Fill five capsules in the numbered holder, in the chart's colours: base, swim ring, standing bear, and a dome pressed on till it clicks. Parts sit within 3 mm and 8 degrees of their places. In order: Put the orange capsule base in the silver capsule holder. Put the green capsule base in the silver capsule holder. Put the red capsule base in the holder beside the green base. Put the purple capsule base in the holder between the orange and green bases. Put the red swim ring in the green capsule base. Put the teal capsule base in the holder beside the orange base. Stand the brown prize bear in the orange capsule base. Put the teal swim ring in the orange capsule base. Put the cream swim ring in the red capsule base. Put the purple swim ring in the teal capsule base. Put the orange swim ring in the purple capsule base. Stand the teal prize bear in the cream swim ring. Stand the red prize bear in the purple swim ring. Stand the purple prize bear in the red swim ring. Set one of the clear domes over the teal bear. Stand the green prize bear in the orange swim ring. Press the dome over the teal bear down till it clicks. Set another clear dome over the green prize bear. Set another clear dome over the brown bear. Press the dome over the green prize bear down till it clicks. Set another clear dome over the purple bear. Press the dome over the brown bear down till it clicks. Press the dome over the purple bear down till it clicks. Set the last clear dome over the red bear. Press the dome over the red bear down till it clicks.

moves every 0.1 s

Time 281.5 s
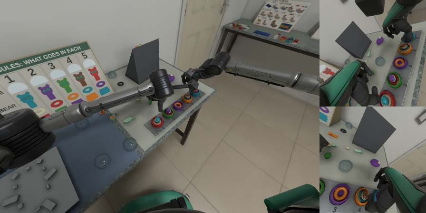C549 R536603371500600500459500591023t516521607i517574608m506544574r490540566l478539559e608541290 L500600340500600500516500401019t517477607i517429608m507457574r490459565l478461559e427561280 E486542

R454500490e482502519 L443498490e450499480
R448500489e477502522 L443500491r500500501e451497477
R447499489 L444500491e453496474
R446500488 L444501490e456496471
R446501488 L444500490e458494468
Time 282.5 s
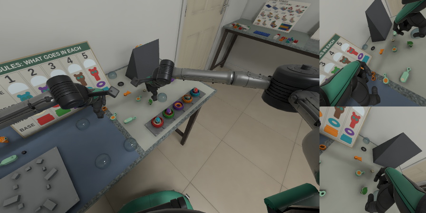C549 R491608361500600500459500591023t516521607i517574608m506544574r490540566l478539559e582546309 L443600330500600500516500401019t517477607i517429608m507457574r490460566l478461559e385555249 E486542

L445501491e477485460
L446504491500500500500
L449508491
L459510492
L472508495
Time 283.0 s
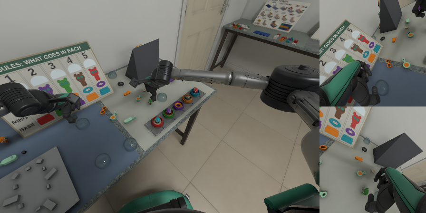C549 R490608361500600500459500591023t516521607i517574608m506544574r490540566l478539559e581547309 L418603326500600500516500401019t517477607i517429608m507457574r490460566l478461559e376549230 E486542

L486505498
hold
hold
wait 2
Lt500502504i500497505m499500505
Lt501511513i501486514m499496522
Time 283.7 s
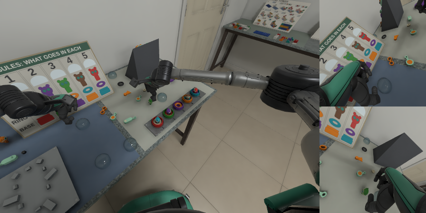C549 R490608361500600500459500591023t516521607i517574608m506544574r490540566l478539559e581547309 L416604326500600500516500401020t517478607i517428609m506457575r490460566l478461559e376548228 E486542

Lt502524517i503474516m498475543
Lt498531512i504472510m499451544
Lt498524504i505484503m500442529
Lt497512500i505493500m502462509
Lt499505499i503497500m502480501
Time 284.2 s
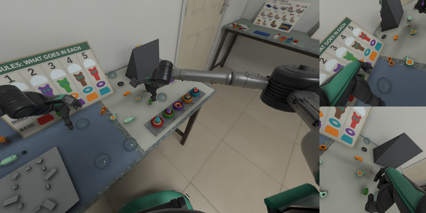C549 R490608361500600500459500591023t516521607i517574608m506544574r490540566l478539559e581547309 L416604326500600500516500401096t516511623i522397625m505401626r490460566l478461559e376548228 E486542

Li502497499
hold
R500501499 L500500499t500496502i500502501m500503500
R501506499 L501502499t500490501i500507500m500510500
R501513498 L502504499t500488501i500510500m500511500
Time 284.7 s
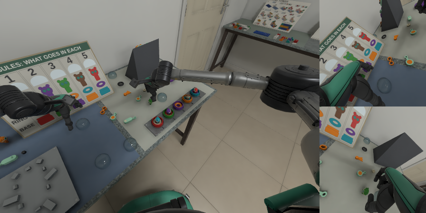C549 R490609360500600500459500591023t516521607i517574608m506544574r490540566l478539559e581547309 L416604326500600500516500401095t515509624i523400626m506398626r490460566l478461559e376548228 E486542

R501520498 L502506500t500487501i500510500m500511500
R500523498 L502506500i500508500m500510500
R501521499 L502506499t500496499i500503500m500505500
R500516500 L502507499t500498498i500503500m500504500
R501509500 L502516499t500503500i500501500m500502500
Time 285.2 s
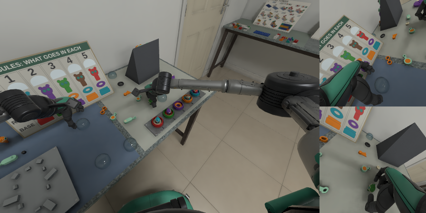C549 R491618360500600500459500591023t516521607i517574608m506544574r490540566l478539559e580551308 L417608326500600500516500401070t515496625i523411626m506411626r490460566l478461559e376549228 E486542

L502525499t500496500i500504499m500505499r500500498l501499499
L501526499t499500500i500498500m500501500r500500499l501500500
L501519500t500493500i501500500m500502500
L500510500t500501499m500498500r500500501l500500501
Lt500499500i500502500m500501500
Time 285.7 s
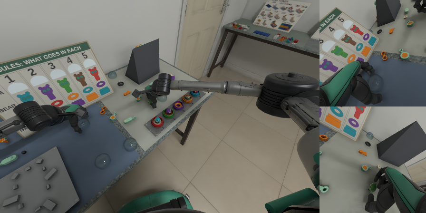C549 R491619360500600500459500591023t516521607i517574608m506544574r490540566l478539559e580551308 L418618325500600500516500401064t515492625i524412626m506414625r490460565l479461559e377553229 E486542

Lt500502500i500501500m500498500
Lm500499500
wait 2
Rt501505500i500495500 Lt500497500i500504500m500505500
hold
Lt500497500i500504500m500505500
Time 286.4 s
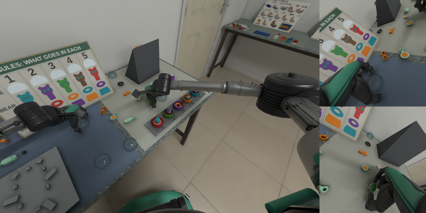C549 R491619360500600500459500591018t517524607i517570608m506544574r490540566l478539559e580551308 L418618325500600500516500401061t515492625i524416626m506416625r490460566l479461560e377553229 E486542

Ri500495500 Lt500497500i500504500m500505500
Ri501495500 Lt500497500i500505500m500505500
Rt500501500i501495500 Lt500497500m500505500
Rt500503500i501495500 Lt500496500i500505500m500505500
Rt500504500i500495500 Lt500496500i500505500m500505500
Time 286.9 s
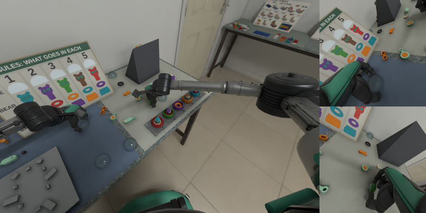C549 R491619360500600500459500591012t517527607i518563608m506544574r490540566l478539559e580551308 L418618325500600500516500401050t515488625i524423626m506423625r490460566l479461560e377553229 E486542

Rt500500499i500499500 Lt500501500i500506500m500502500
Rt500501498i500498498m500500499r500500499l501500499 Lt500499500i500501500
Rt500502498i500497498m500500497r500500497l501500497 Lt500493499i499502499m500502499r500500498l500500499
Rt501504499i501496498 Lt500491499m500503499r500500497l501500497
R500494500m500500497r500500497 L500495500i500503499
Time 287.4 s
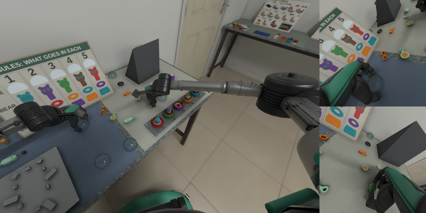C549 R491619360500600500459500591010t518528606i518563608m507544571r490540563l479539557e580551308 L418618325500600500516500401048t515487624i523424625m506425625r490460564l479461558e377553229 E486542

R500484500m500500497r500500497l501501498 L500486500i500504499m500504499r500500497
R503469500t499502499m500500497l501501498 L502472500r500500497l500500498
R508456501m500500497r500500497l500501498 L505459500l500500498e497486501
R521456504 L516458500500501500500i500504500r500500497l500500498e499488508
R539470509m500500497r500501498l500501498 L533468502500503500500
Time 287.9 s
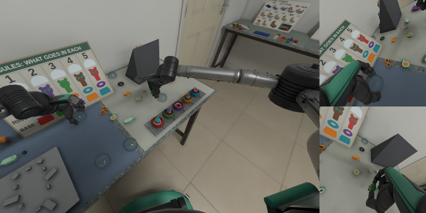C549 R497602361500600500459500591010t517529606i518563608m507544567r490540560l479540554e585545308 L422602326500600500516500401048t515488624i524425625m506425625r490460560l479461555e376548230 E486542

R553488511 L548483503500505500500r500499498l500499498
R558495513 L554492504500506500500
R551499511r500501499 L555498504499505500500
R539500509 L555500503499505500500t501493500i499503500r500499499l500499499
R523500505 L555500503500505500500e522511537
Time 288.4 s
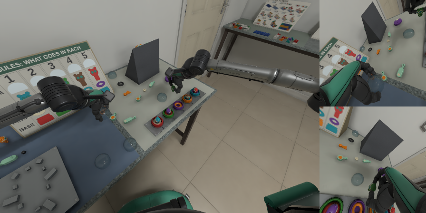C549 R520600366500600500459500591010t517529606i518563608m507544565r490541558l479541553e601541298 L449599327500600500506500400048t515488624i524425625m506425625r490459558l478459553e383554245 E486542

R510500502 L555500503500505500500e524509536
L555500504500505500500e528509536
R500500500 L555501503500505499500e531510534
L555500503501505499500e533509532
R500499500 L555500503500506500500e536507531
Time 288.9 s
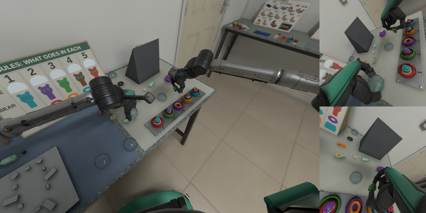C549 R522601367500600500459500591010t517529606i518563608m507544565r490541558l479541553e602541296 L477599329500600500497500400048t515488625i524424626m506425625r490458558l478459552e398559263 E486542

L555502504500506500500e538506529
L553507503500505500500e539507525
L545510502501503500500e534507518
L533510502501502500500
L520507501500502499500
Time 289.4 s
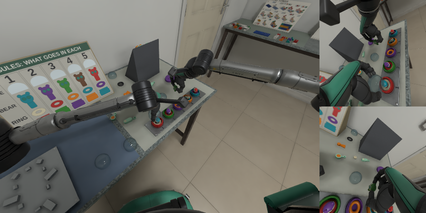C549 R522601367500600500459500591010t517529606i518563608m507544565r490541558l479541553e602541297 L499603331499600500491500400048t515488625i524424626m506425625r490458558l478459552e415562275 E486542

hold
hold
L500499500
hold
L502504499
L503513498
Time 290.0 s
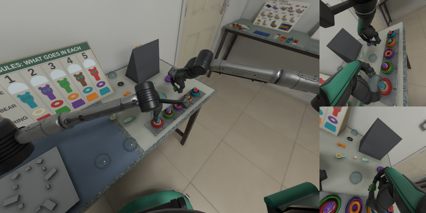C549 R522601367500600500459500591010t517529606i518563608m507544565r490541558l479541553e602541297 L501604331500600500490500401048t515488625i524424626m506425625r490458558l478459552e417563275 E486542

L504518497
L502516498
L501512499
L499510500
L500507500
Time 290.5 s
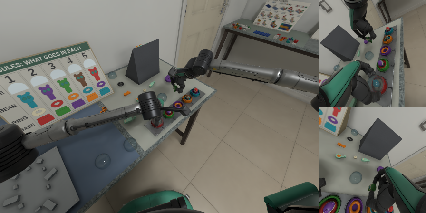C549 R522601367500600500459500591010t517529606i518563608m507544565r490541558l479541553e602541297 L502611330500600500490500401048t515488625i524424626m506425625r490458558l478459552e418566274 E486542

hold
hold
hold
Lt500497500i500502500m500502500
Lt500501500i500501500m500501500
Li500499500m500499500
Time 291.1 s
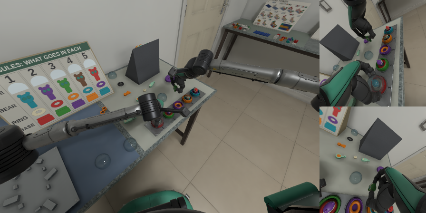C549 R522601367500600500459500591010t517529606i518563608m507544565r490541558l479541553e602541297 L502612330500600500490500401049t515488625i524424626m506425625r490458558l478459552e418567274 E486542

Lt500502500i500498500m500498500
Lt500502500i500497500m500497500
Lt500503500i500497500m500497500
Lt500502500i500495500m500495500r500500502l500501501
Lt500499500r500502503l501502503
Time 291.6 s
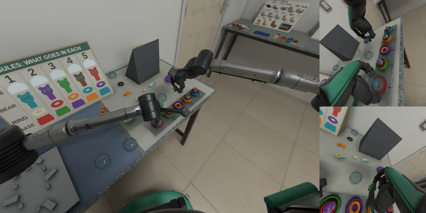C549 R522601367500600500459500591010t517529606i518563608m507544565r490541558l479541553e602541297 L502612330500600500490500401056t515491625i524420626m506421625r490458558l478459553e418567274 E486542

L500494500t500498500r500503504
L500485500r500502503l501502503
L500479503t500498500r500500502l500500502
L501479509r500500502l500500502e502488508
L501484515r500500502l500500502
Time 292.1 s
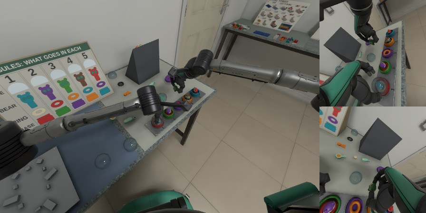C549 R522601367500600500459500591010t517529606i518563608m507544565r490541558l479541553e602541297 L502605331500600500490500401056t515489625i524418626m506418625r490461563l479461557e418564276 E486542

L501492519r500500502
L501500517l500500502
L501505511r500499501
L501508505r500499501
L500511501
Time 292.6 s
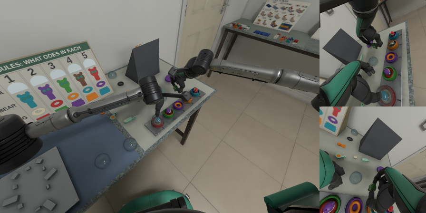C549 R522600367500600500459500591010t517529606i518563608m507544565r490541558l479541553e602541297 L502605338500600500490500401057t515489625i524418626m506418625r490460565l478461559e421562277 E486542

L500513499
L499518499
L499520500
L498520499t502498500
L498516499
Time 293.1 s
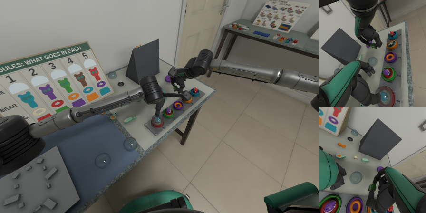C549 R522600367500600500459500591010t517529606i518563608m507544565r490541558l479541553e602541298 L503605339501600498489498401057t513490624i524418626m506418625r490460566l478461559e422563278 E486542

L497510499t503497501
L498505499t504497502
L498501499
L499498499
L499496500
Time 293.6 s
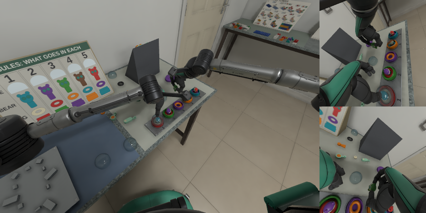C549 R522600367500600500459500591010t517529606i518563608m507544565r490541558l479541553e602541297 L502605338500600498490498401055t516488625i524418626m506418625r490460566l478461559e421563277 E486542

L500495500
Lt499501499
hold
Lt498502499
hold
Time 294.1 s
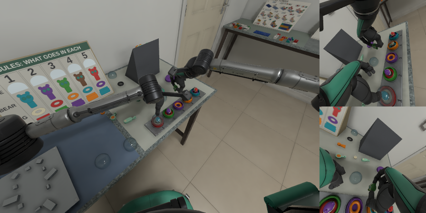C549 R522600367500600500459500591010t517529606i518563608m507544565r490541558l479541553e602541297 L502604338500600500490500401055t516488624i524418626m506418625r490460566l478461559e421562277 E486542

R501501497 L499496498
R503503492 L496489495e493493500
R507506485 L489487489500505500500
R511508479 L482492482500513500500
R511509477 L476497476500518500500
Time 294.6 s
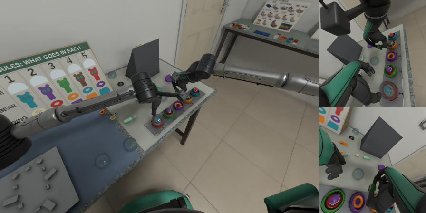C549 R524602363500600500459500591010t517529606i518563608m507544565r490541558l479541553e606541293 L499600335500600500485500401056t515489624i524418626m506418625r490460566l478461559e415560275 E486542

R508507481 L472500472500520500500
R505505488 L470500470500521500500
R502503494 L470500470500521500500
L470500470499521500500e461488467
L470500470499521500500
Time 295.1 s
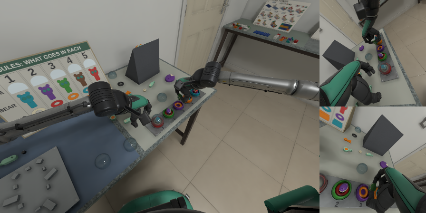C549 R527605356500600500459500591010t517529606i518563608m507544565r490541558l479541553e609541290 L485600321500600501452501413056t515489624i524418626m506418625r490460566l478461559e394558260 E486542

L469500470499521500500
L469500469500521500500
L469500469500521500500
L470500470499520500500
L472500473499520500500
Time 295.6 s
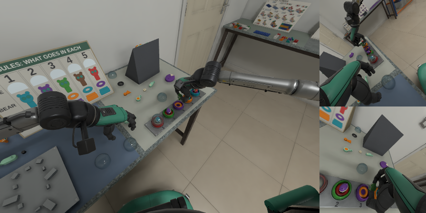C549 R527605356500600500459500591010t517529606i518563608m507544565r490541558l479541553e609541290 L468600304500600501421501438056t515489624i524418626m506418625r490460566l478461559e380550240 E486542

L476501477499521501500
L476504476499521501500
L471508471499519500500
L470510470499516500500
L476509476499513500500
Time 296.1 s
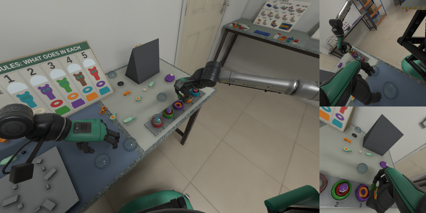C549 R527605356500600500459500591010t517529606i518563608m507544565r490541558l479541553e609541289 L455602290500600501405500468056t515489624i524418626m506418625r490460566l478461559e374544223 E486542

R500499500 L486507486499509500500
L493503495
L498501499
hold
hold
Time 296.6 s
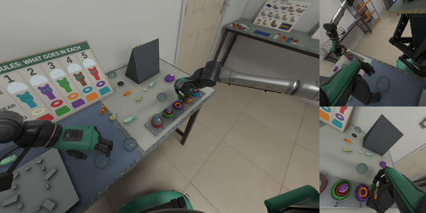C549 R527604356500600500459500591010t517529606i518563608m507544565r490541558l479541553e609541289 L451604286500600500403500475056t515489624i524418626m506418625r490460566l478461559e374543219 E486542

R501509499 L502507499t500505500i500495500m500495500
R501519498 L504515498
R501525498 L504524498
R500523499 L502528500m500498500
R500519500 L501526500
